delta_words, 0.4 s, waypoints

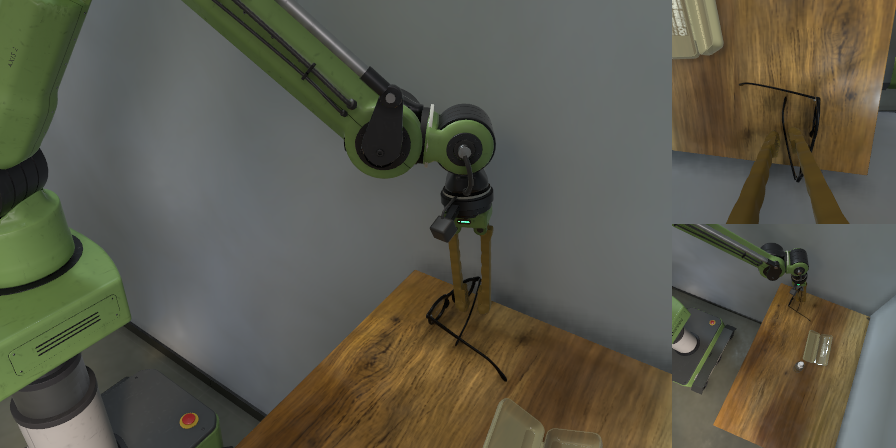R 207 505 595, 17 98 -10, -89 19 41, 13. Camera 551, 0 53 85, 100 0 0

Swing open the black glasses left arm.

R left 1 down 6 tipaway 0
